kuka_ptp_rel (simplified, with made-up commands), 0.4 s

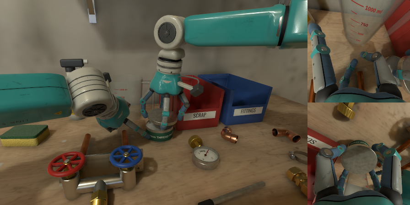R joints 73 29 -65 65 74 -81 -29, 579 -128 71, 11 7 -99, 21 97 9, 79, tips 0 -46 123, 47 0 123, 0 47 123, -47 0 123. L joints 62 15 -67 70 -162 53 33, 627 -15 45, 74 -24 -63, 37 -63 68, 13, tips 0 14 124, 94 0 110, 0 -13 123, -95 0 110. Torso joints 517. Camera 168 -19 271, 92 -19 -36, -20 -98 0

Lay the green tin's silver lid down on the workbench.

R: PTP_REL {A1 0.28, A2 0.57, A3 0.31, A4 1.12, A5 0.22, A6 -0.71, A7 0.56}
R: GRIP(64.6)
L: GRIP(13.8)
